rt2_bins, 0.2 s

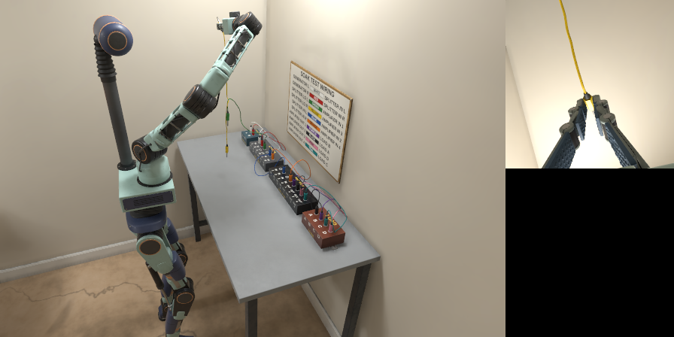R 414 249 779, -15 97 -19, -99 -15 -2, 14. Base. Camera 41 -1360 1098, 25 80 -54, 95 -30 0

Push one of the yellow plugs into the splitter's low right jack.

0 128 128 128 128 128 128 255 128 128 128
